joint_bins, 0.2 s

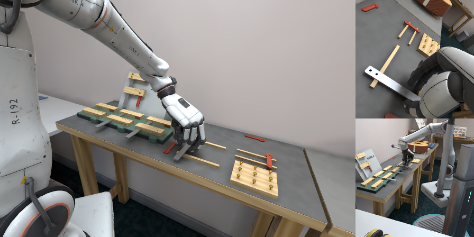R joints -46 3 117 -63 83 89, 463 224 36, 0 0 -100, 65 -76 0, 32, tips 21 40 176, 34 93 178, 9 93 178, -14 57 93, -30 55 85. Torso joints 388. Base. Camera 216 -267 392, 35 84 -42, 93 -36 6

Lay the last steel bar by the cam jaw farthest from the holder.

128 131 131 129 123 134 59 128 128 128 128 128 128 128 128 128 128 128 128 128 128 128 128 128 128 128
